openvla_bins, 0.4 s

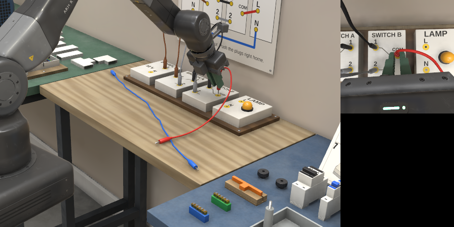R 137 -91 1627, 34 64 69, 70 32 -64, 10. Base. Camera 1473, 3 -91 -41

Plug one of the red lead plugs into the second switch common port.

128 141 134 128 128 128 0 128 128 128
